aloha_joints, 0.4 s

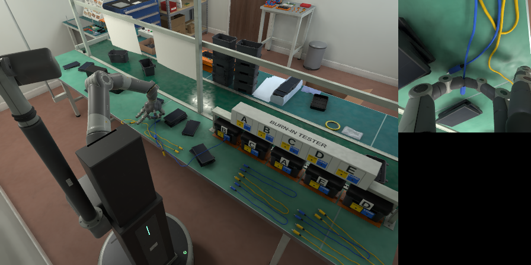R joints 31 60 -39 83 -108 -58 47, 463 -546 774, 18 -6 -98, 54 84 5, 0, tips 0 -14 158, 30 117 163, 0 8 160, -30 118 163. Torso joints 704. Base. Camera -714 204 1868, 52 -53 -68, -73 -68 -3
[0.546, 1.044, -0.687, 1.443, -1.889, -1.008, 0.828, 0.00, 0.000, -0.014, 0.158, 0.030, 0.117, 0.163, 0.000, 0.008, 0.160, -0.030, 0.118, 0.163, 0.704, 0.000, 0.000, 0.000]

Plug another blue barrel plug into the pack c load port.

[0.521, 0.932, -0.707, 1.558, -1.871, -0.974, 0.745, 0.00, 0.000, -0.002, 0.151, 0.030, 0.108, 0.169, 0.000, -0.009, 0.149, -0.030, 0.109, 0.170, 0.704, 0.000, 0.000, 0.000]
